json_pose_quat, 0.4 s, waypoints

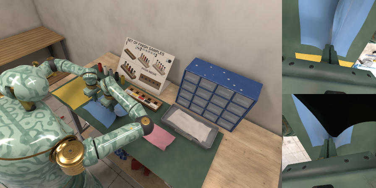R 435 -83 78, 0 0 -100, 100 -1 0, 2. L 440 76 55, 0 0 -100, -100 1 0, 3. Base. Camera 14 -582 884, 57 39 -72, 61 -79 5
{"right": {"position": [0.435, -0.083, 0.078], "rotation": [0.000, -0.712, -0.702, 0.001], "gripper": 0.002}, "left": {"position": [0.440, 0.076, 0.055], "rotation": [0.000, -0.705, 0.709, -0.001], "gripper": 0.003}, "base": [0.000, 0.000, 0.000]}

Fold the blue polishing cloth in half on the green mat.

{"right": {"position": [0.424, -0.082, 0.122], "rotation": [0.000, -0.712, -0.703, 0.002], "gripper": 0.004}, "left": {"position": [0.427, 0.074, 0.109], "rotation": [0.000, -0.705, 0.709, 0.000], "gripper": 0.005}}
